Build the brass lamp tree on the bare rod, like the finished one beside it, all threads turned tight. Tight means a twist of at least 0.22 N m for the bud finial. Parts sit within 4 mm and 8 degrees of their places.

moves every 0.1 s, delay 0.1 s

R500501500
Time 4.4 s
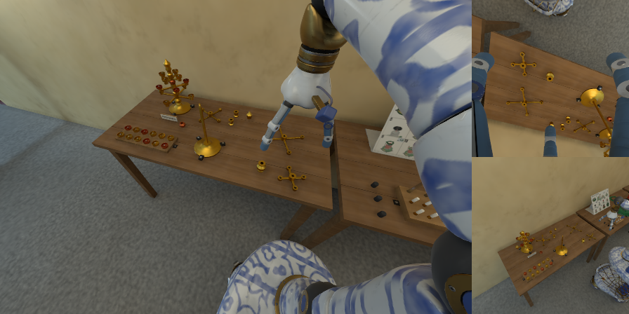C551 R537567325500600500411500546142t500418647i571541647m429541647e547530249

R500499500
R500494500e500493501
R500488500e500485500
R500482500e500480500
R500477500e501479502
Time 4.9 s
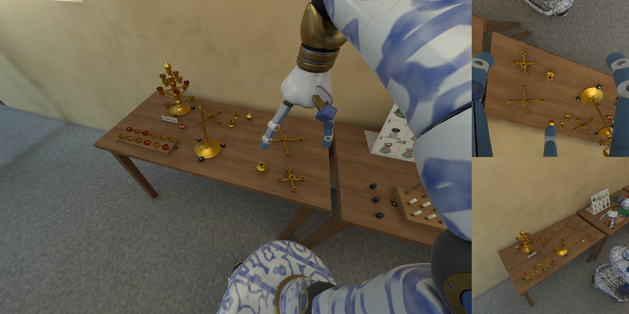C550 R537567325500600500411500546142t500418647i571541647m429541647e547531249

R501475500e501479503
R500478499e501479502
R500481499e500480501
R500481500e500480501
R500481500e500479501
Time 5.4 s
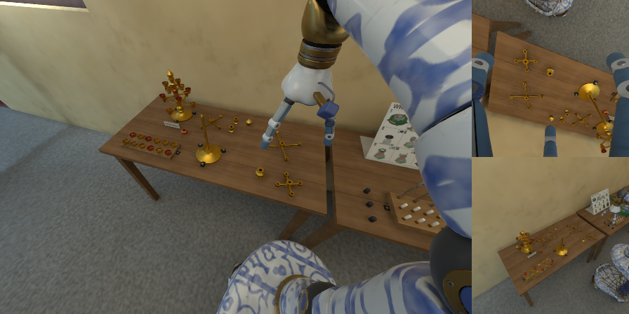C551 R537565325500600500411500546142t500418647i571541647m429541647e547531249

R500481500e500479501
R500480500e500479501
R500480500e500479501
R500481500e500479501
R500482500e500479500
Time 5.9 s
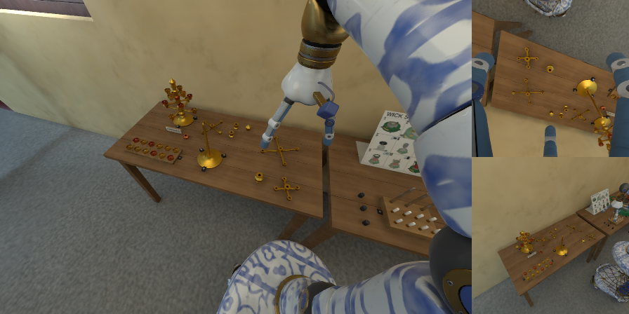C551 R537565325500600500411500546142t500418647i571541647m429541647e547531249

R500485500e500479499
R501492499e500485498
Re500493499
R500500500
hold
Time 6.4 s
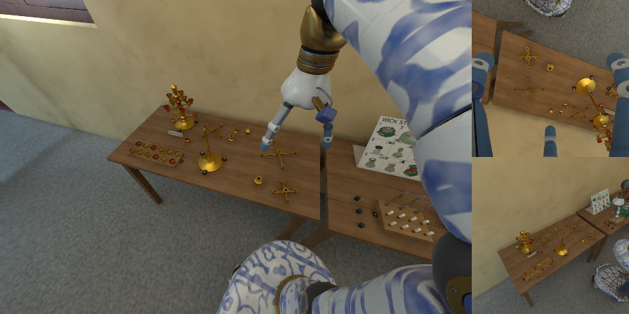C550 R537567325500600500411500546142t500418647i571541647m429541647e547530248

hold
hold
B500501500
B502506500
B505514500
B507523500
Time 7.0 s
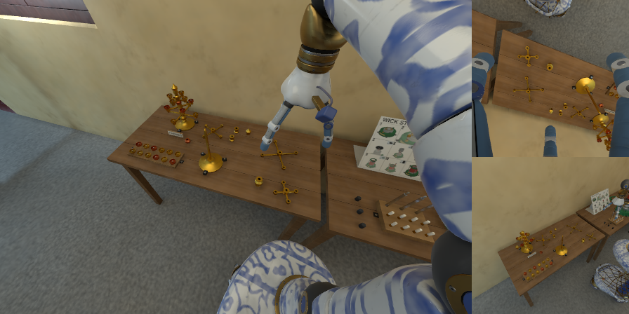C550 R537567325500600500411500546142t500418647i571541647m429541647e547530248

B510531500
B512538500
B514545500
B515550500
B517554500
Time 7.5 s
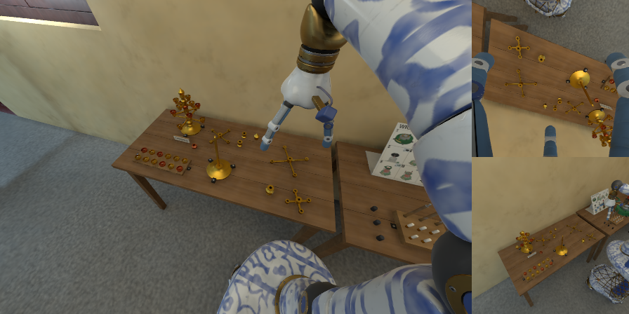C550 R537567325500600500411500546142t500418647i571541647m429541647e549530247

B518556501
B519558501
B518558500
B518558500
B518557500
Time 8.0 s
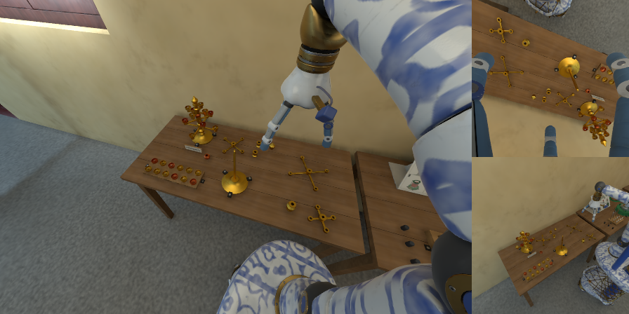C551 R537567325500600500411500546142t500418647i571541647m429541647e549530246

B517553500
B515547500
B513542500
B511536500
B509529500
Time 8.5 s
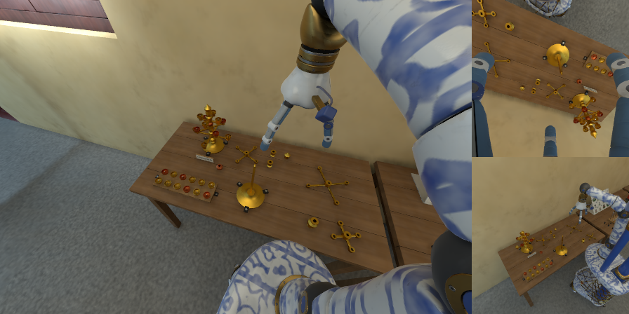C551 R537567325500600500411500546142t500418647i571541647m429541647e549530247

B506520500
B504512500
hold
hold
hold
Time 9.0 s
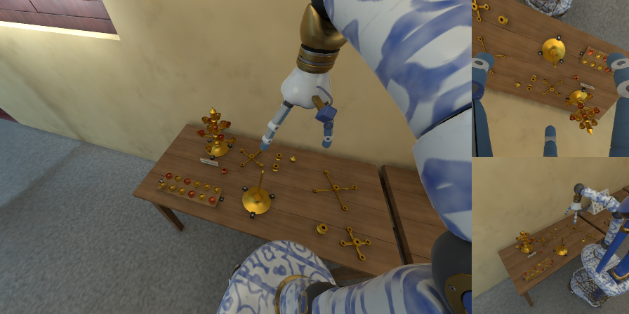C551 R537567325500600500411500546142t500418647i571541647m429541647e547530248

hold
hold
hold
R504505499t500501500i499500500m501500500
R508511498t500507500i494497500m506497500
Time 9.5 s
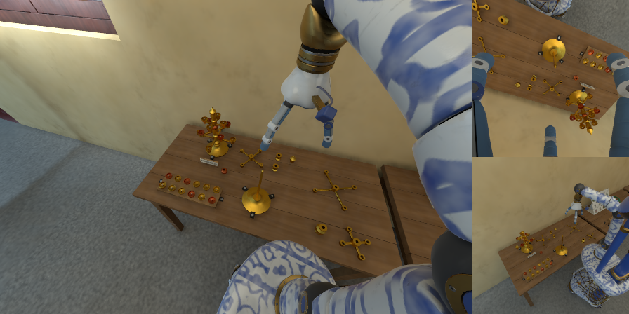C550 R537567325500600500411500546142t500418647i571541647m429541647e547530249

R515521496500499500500t500512500i490494500m510494500
R522531494t500511500i491494500m509494500
R528540493500497501500t500509499i491495499m509495499
R533547492500495501500t500506500i491495500m509495500
R535551491500494501500t500505500i490495500m510495500
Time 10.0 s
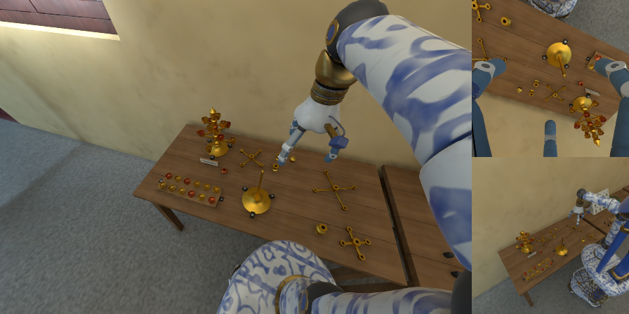C550 R548583322499600499410499543117t500433647i557533647m443533647e545530242

R534552491500493501500t500505500i490494500m510494500
R535552491501492501500t500507500i490494500m510494500
R535553491501491501500t500508500i490494500m510494500
R534553491500491502500t500508500i490494500m510494500
R534553492500490502500t500508500i490494500m510494500
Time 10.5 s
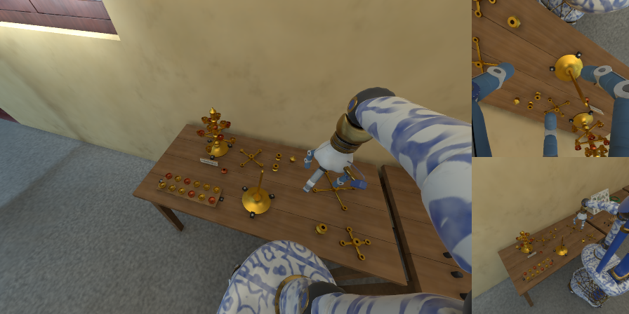C550 R567611317495600499404496529087t500443647i542525647m458525647e546530241

R535553492501490501500t500508500i496497500m504497500
R535553492501490501500t500508500i496498500m504498500
R534554492501490502500t500511500
R533555492501490502500t500505499i490495498m510495498
R533554492501491501500t500501500i499499500m501499500
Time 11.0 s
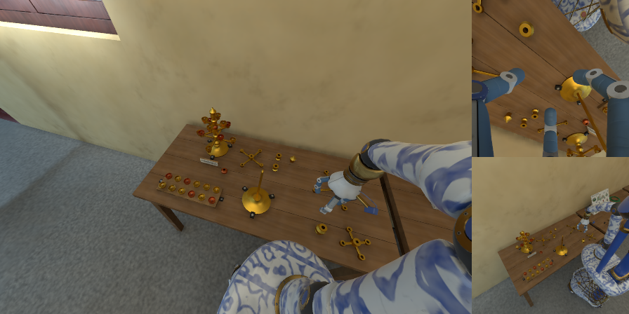C551 R585641312490599499401490510065t500457647i534520647m466520647e556531253

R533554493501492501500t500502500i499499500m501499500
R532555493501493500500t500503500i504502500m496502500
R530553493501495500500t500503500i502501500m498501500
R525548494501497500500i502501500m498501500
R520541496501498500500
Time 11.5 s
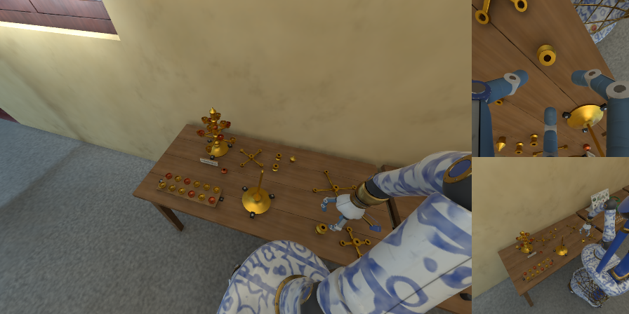C551 R601669307487599498401487497062t500460646i533519646m467519646e576540270

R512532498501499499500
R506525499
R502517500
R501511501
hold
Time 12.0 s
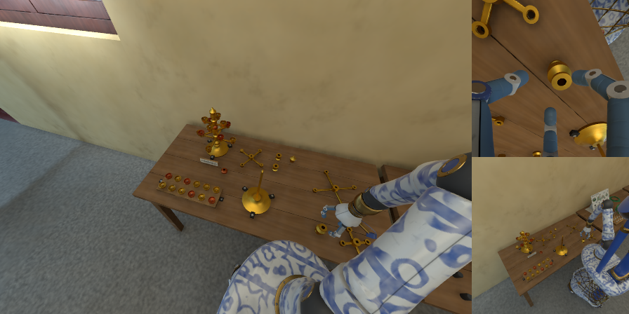C551 R606683306488599499401488496062t500461646i534519646m466519646e588549277

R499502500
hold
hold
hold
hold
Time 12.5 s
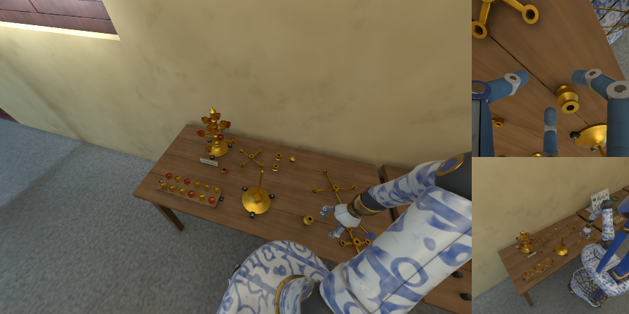C551 R606684306488599499401488496062t500461646i534519646m466519646e589550278

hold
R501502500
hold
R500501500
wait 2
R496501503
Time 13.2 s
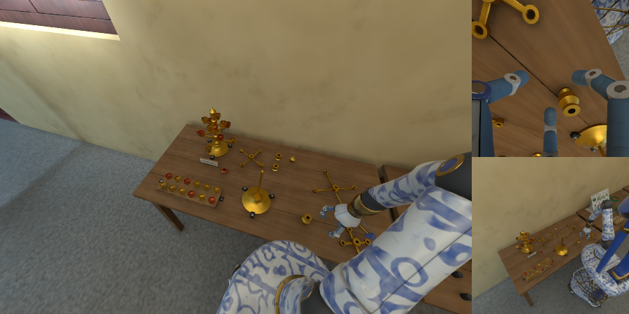C551 R606684306488599499401488496062t500461646i534519646m466519646e589550278

R490500507
R481500513
R475501518
R472505519
R474510516
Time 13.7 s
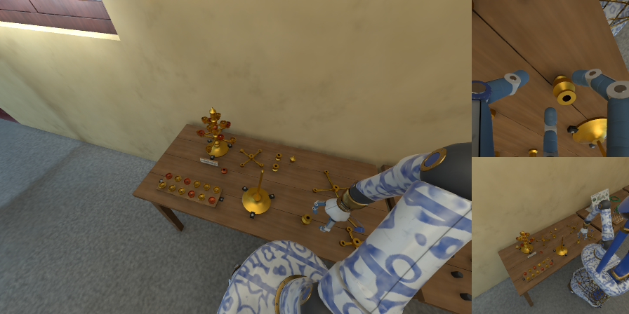C551 R597684312488599499401488496062t500461646i534519646m466519646e585550281

R482518510
R491524504
R496524501
R498521500
R499515500
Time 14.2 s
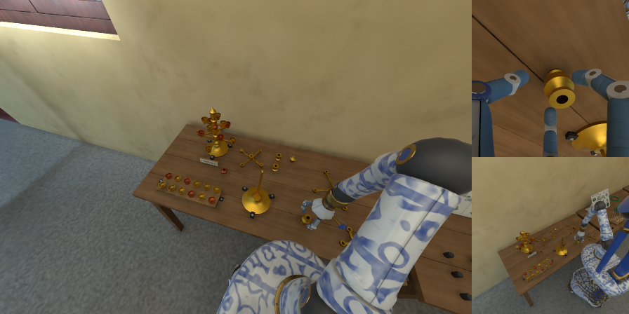C551 R590694316488599499401488496062t500461646i534519646m466519646e585556290

R499510500
hold
R500502500
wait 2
Ri493496502m507496502
Ri490494500m510494500
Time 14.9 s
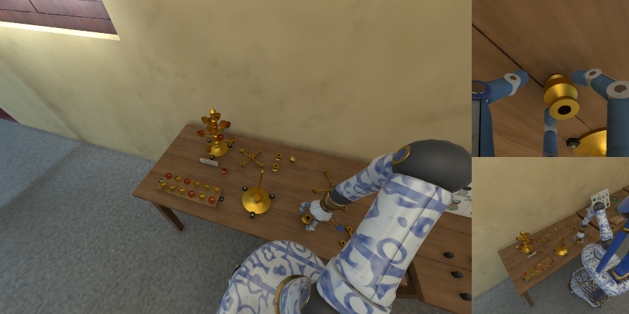C551 R590698316488599499401488496062t500461646i534519646m466519646e587559292

Ri485492496m515492496
Ri485492495m515491495
Ri485492494m515492494
Ri484494494m516495494
Ri483497494
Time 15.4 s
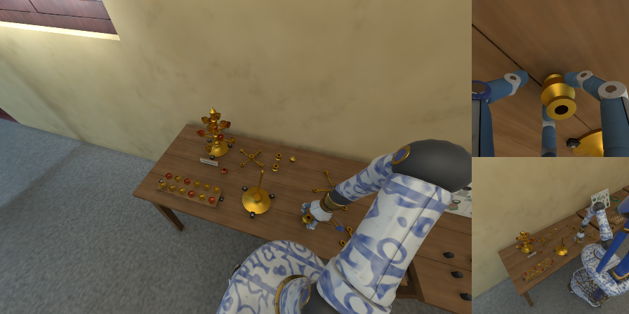C551 R590698316488599499401488496048t500461646i526512646m474511646e587559292

hold
hold
R500496500
R499490500
R498479500
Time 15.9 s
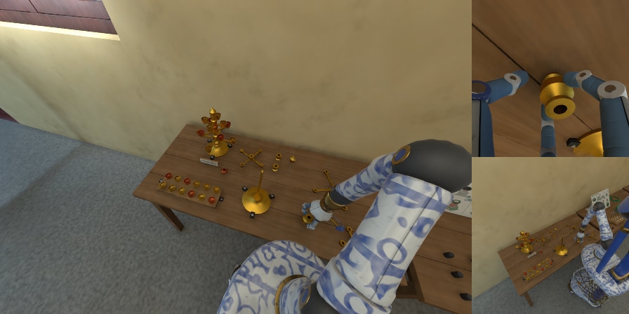C551 R590697316488599499401488496048t500461647i526511646m474510646e586559292

R497468501
R492459504500499500500
R486453507500498500500e469470476
R479450510500498501500e466471474
R475449512500497501500
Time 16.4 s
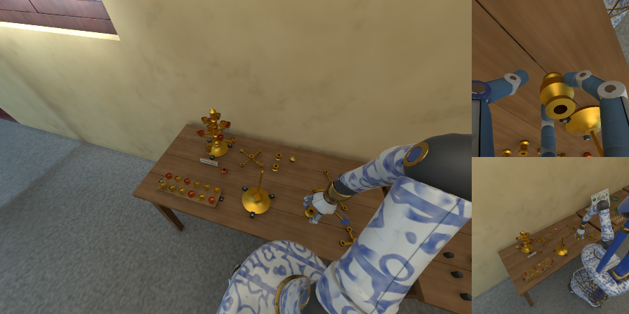C551 R586679318489599499401489495048t500461647i526511646m474510646e576546282

R471451514499497500500
R468454516499497500500
R466456517500496501500
R465457517500496501500
R463459518500496501500
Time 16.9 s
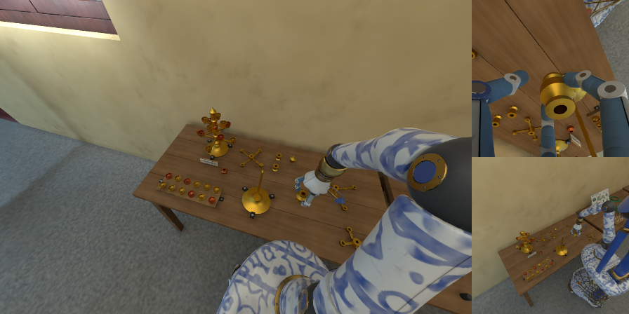C551 R570652326489599499401489489048t500461647i526512646m474510646e561536269

R462461519500496501500
R461461520500496501500
R461463520500497501500
R461467519500498501500
R464471517500498501500
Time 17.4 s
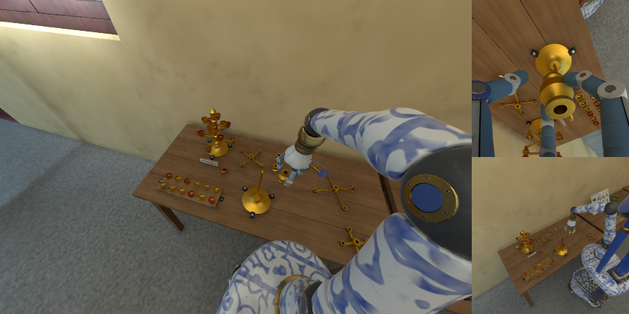C551 R550630337489599498402489482048t500461647i526512646m474509646e553533265

R469478515
R475486512
R483496509
R488504506
R494508503
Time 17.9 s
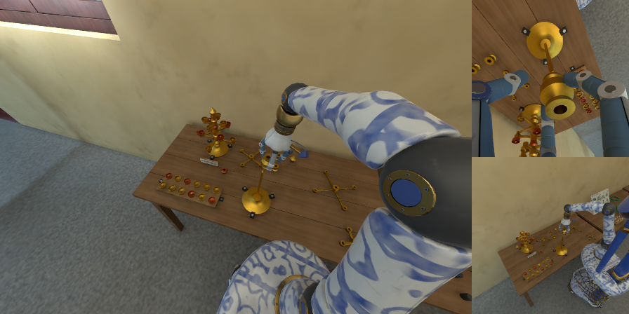C551 R535620345489599498403489481048t500461647i526512646m474509646e551535269

R499508501
hold
hold
R500500499
hold
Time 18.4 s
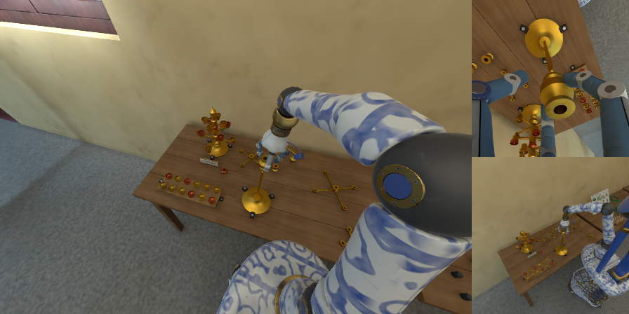C551 R533623346488599498403488481048t500461647i526512646m474509646e551535271

hold
R500500500
R500502500
R501506500500500501500
R501509500
R501509500500500501500
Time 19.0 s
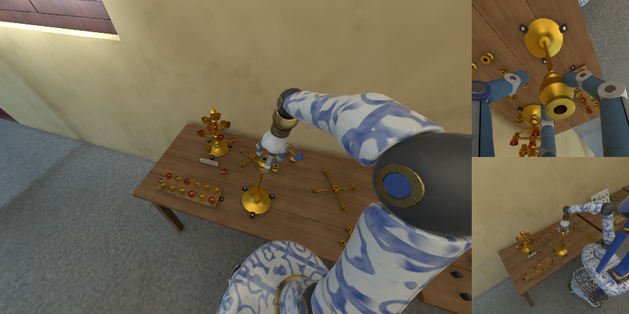C551 R533625346488599498403488481048t500461647i526512646m474509646e551535271

R501509500
R500511499
R500515499
R500520500
R500522500500500501500
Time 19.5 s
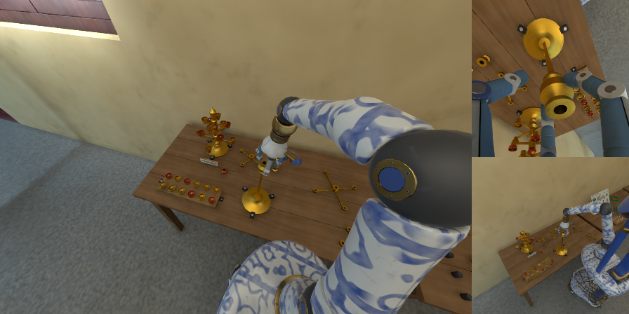C551 R533631345487599498403487481048t500461647i526512646m474509646e552536273

R501520500499500502500
R501518500499500505500
R501519500498500509500
R502521500497500513500
R503522500497500516500
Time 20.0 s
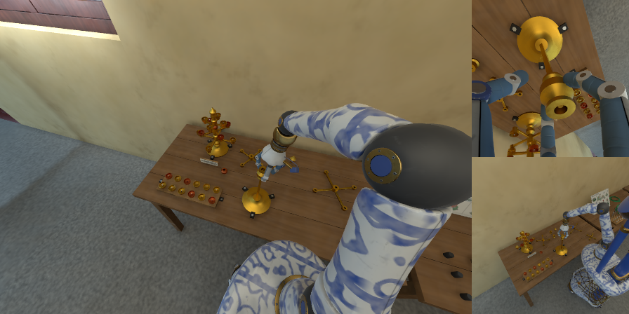C551 R533642345480598496404479481048t500461647i526512646m474509646e555539279

R502523500497500517500
R502522501497500516500
R502521501497500514500e519516517
R501520500498500510500
R501521500499500506500
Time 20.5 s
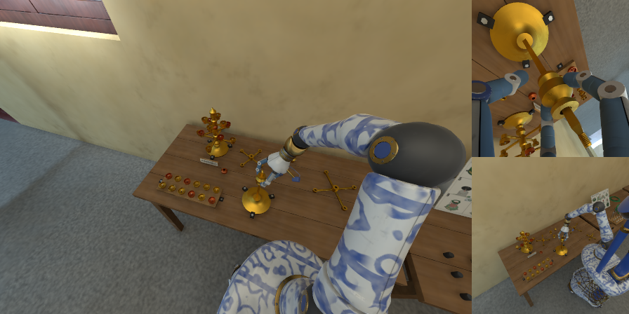C551 R533654345453588490414452483047t500461647i526512646m475509645e566547289

R501526500
R501533500
R500540500
R500541500
R501538500
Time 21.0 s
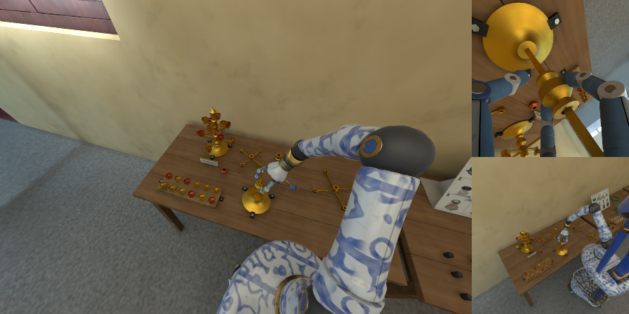C551 R533670345448585489417447483047t500461647i526511646m475509645e572557298

R501532500
R501526500
R500520500
R500516500
R501511500
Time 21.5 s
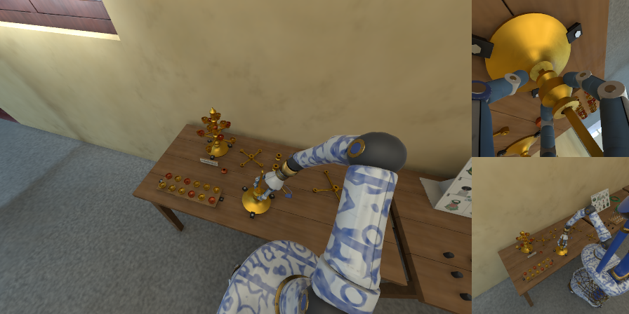C551 R533687345448585489417447483047t500461647i526511646m475509645e575568306

R501507500
R501504500
hold
hold
R500501500i488497496m511498497
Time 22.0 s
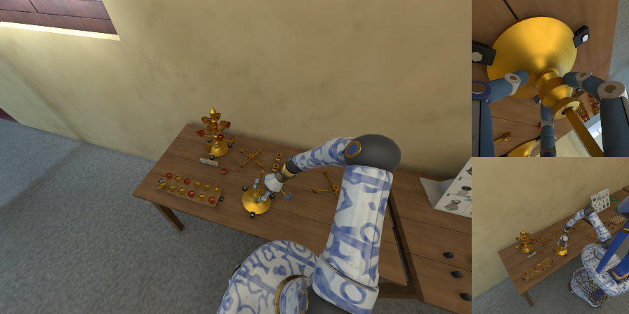C551 R533690345448585489417447483047t500461647i526512646m475509645e576570308

Ri496499499m504500499
Rt500499500i501500500m500501500
R501500500t500498500i501501500m499501500
R503496500t500497500i501501500m498501500
R506491501t500497500i501502500m498501500
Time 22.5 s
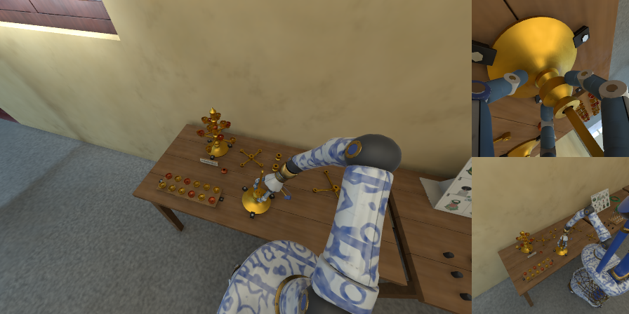C551 R533690345448585489417447483051t500459646i528512646m473509645e576570307

R511485502i502502500m498502500e498487492
R517481503t500499500i504504500m495505500
R527483504499501499500t500502500i505505500m494507501
R539487505498503497500t500503500m495507501
R551491507497507495500t500503500i502503500
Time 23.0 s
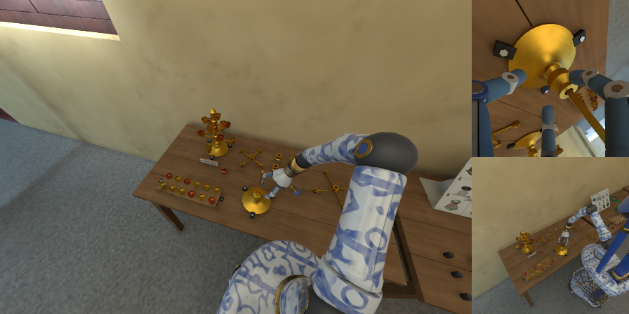C551 R544681347449586490416448485061t500458646i533517646m468515646e577565303

R558494508496510492500
R560496508495514489500m500502500
R560497507494517487500i500501500
R560499507495518486500
R559501508496520486500e496501502
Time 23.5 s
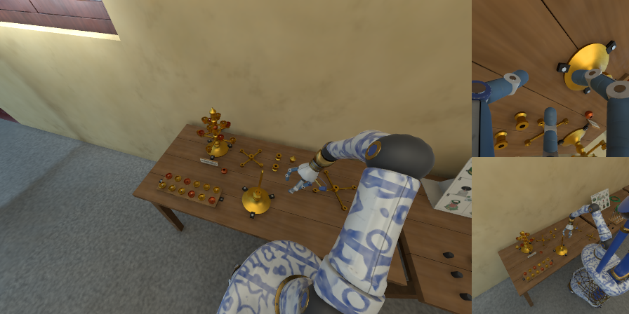C551 R576678350463593492407464511062t500460647i534519647m466520646e580563300

R558502508496521485500
R558502507497521485500
R559503507499521486500
R560505508500520487500
R560507508500517488500
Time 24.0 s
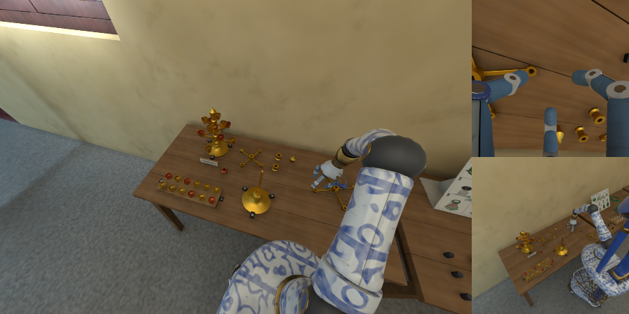C551 R609678354486599497413489548063t500460647i534520647m466520646e581566302

R559508508501515490500
R553510507501511492500
R544512505501507495500
R530515504501504497500
R520516503
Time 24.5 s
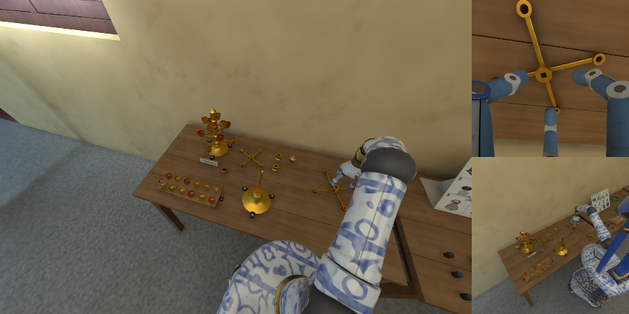C551 R638683357499600499424500565063t500460647i534520647m466520646e589579306

R510514502
R503511501501500499500
R499506500
hold
hold
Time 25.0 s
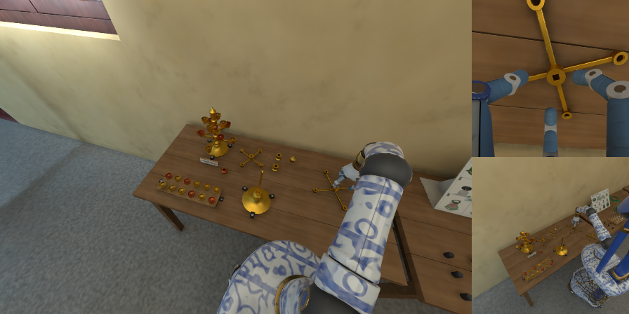C551 R641688357500600499425500566063t500460647i534520647m466520646e593585307

hold
R500505499
R501510499
R501518499
R500523499
R500521499
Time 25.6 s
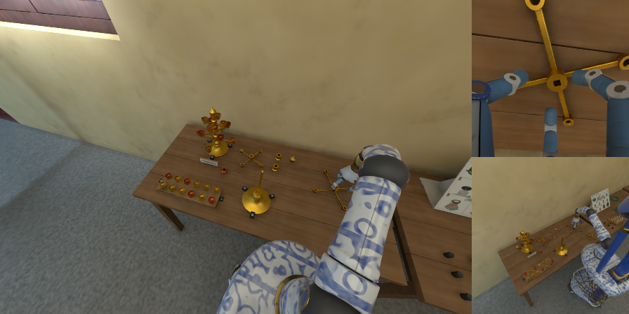C551 R641693357500600499425500566063t500460647i534520647m466520646e593587307

R500517499
R500512500e498506504
R500508500
hold
R500502500
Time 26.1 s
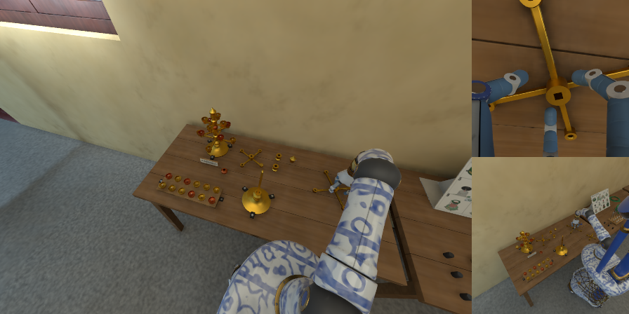C551 R641700357500600499425500566063t500460647i534520647m466520646e594592309

hold
hold
Ri491495500m509494500
Ri494496502m506496502
Ri486492496m514492496
Ri485491495m515492495
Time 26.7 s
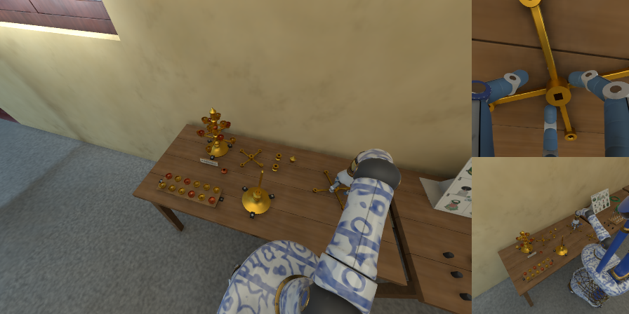C551 R641700357500600500425500566055t500460647i529517647m471516647e594593309

Ri485492494m514492494
Ri486492493m513493495
Ri485494493m514494493
Rm514496494
Ri485497494m514498494
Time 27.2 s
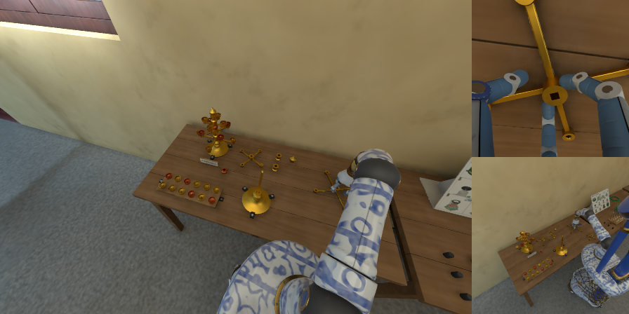C551 R641701357500600500425500566041t500460646i522509644m479508644e594593309

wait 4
R500499499
hold
hold
hold
R500494500
R499489500
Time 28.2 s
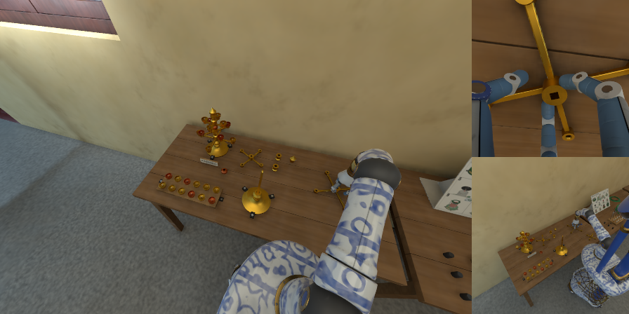C551 R641700356500600499425500566041t500460646i522509644m480508644e594593309

R495483501
R489476502500499500500
R479471504500497500500
R469468506500495500500
R461466507499493501500
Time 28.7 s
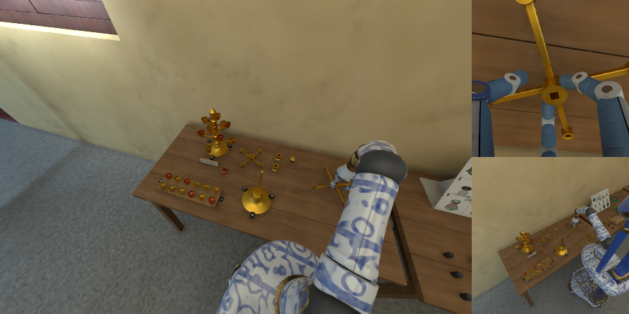C551 R634689358501600500423500563041t500460646i522509644m480508644e589583308

R456464506499490501500
R454464504500487500500
R454465502500484500500
R454466501499482501500
R454467500499482501500
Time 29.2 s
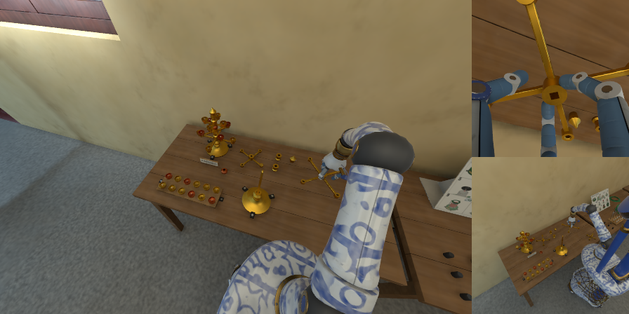C551 R611670361501600500410501544041t500460646i522509644m480508644e575565304

R454467499500481501500
R454468497500480500500e476476483
R454468496499479500500e476478482
R455469495499480501500
R455469493500480501500
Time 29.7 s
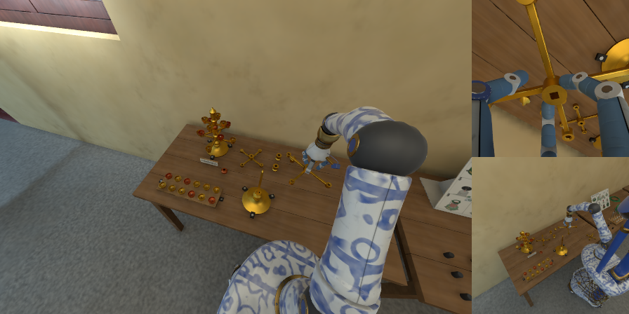C551 R586652360501600499400501508041t500460646i522509644m480508644e563551295

R454469492500480501500
R453469491499481501500
R454470489499483500500
R453470487500484500500
R453471486500485501500
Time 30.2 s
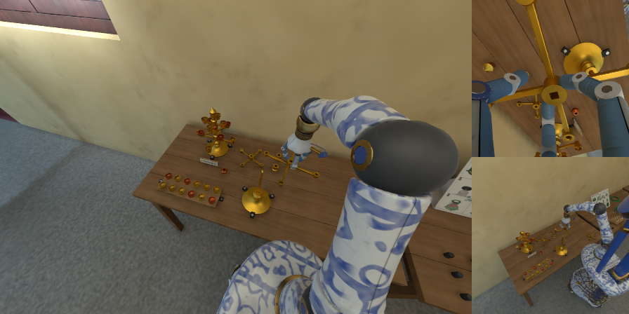C551 R560636356501600500404501473041t500460646i522509644m480508644e554541283

R455473485499488501500
R457476484499491501500
R463481484500495501500
R470487486500497501500
R479496490
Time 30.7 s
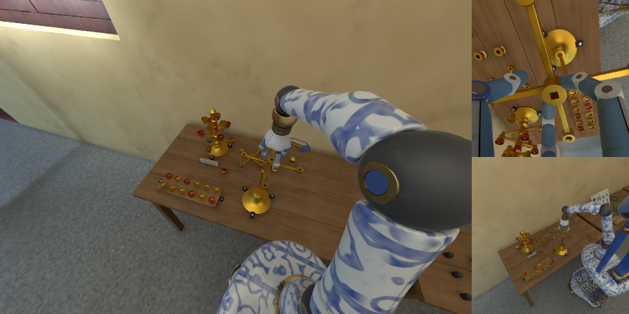C551 R537623348500600500410500456041t500460646i522509644m480508644e548536272

R486503493
R493506496
R498506498
R501504500
hold
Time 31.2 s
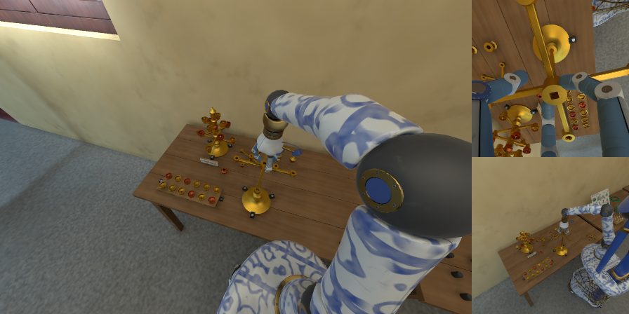C551 R532625346500600500410500456041t500460646i522509644m480508644e546535270

hold
hold
R499503500500499499500
R498507499500499498500
R499508499
